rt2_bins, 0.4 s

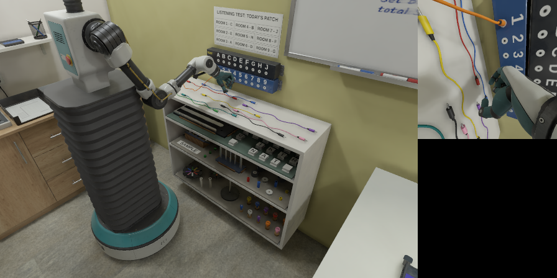R 569 -323 926, 13 -56 -82, 94 32 -7, 23, tips 16 20 107, 16 74 108, 6 44 75, -10 40 66, -21 39 59. Base. Camera -459 -1155 1549, 58 57 -58, 68 -73 -3

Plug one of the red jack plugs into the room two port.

0 146 123 105 132 108 74 193 128 128 128 128 128 128 128 128 128 128 128 128 128 128 128 128 128 128
